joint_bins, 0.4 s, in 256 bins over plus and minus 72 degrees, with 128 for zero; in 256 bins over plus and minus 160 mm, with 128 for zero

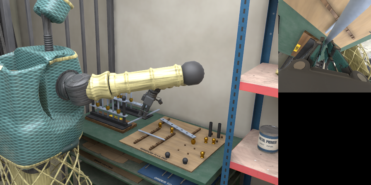R joints 107 50 56 119 -68 -55 114, 591 -138 145, -19 34 -92, -87 -50 0, 11. Torso joints 775. Base. Camera -709 -1331 915, 69 65 -33, 69 -73 0

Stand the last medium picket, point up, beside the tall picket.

134 109 130 120 120 117 126 1 128 128 128 128
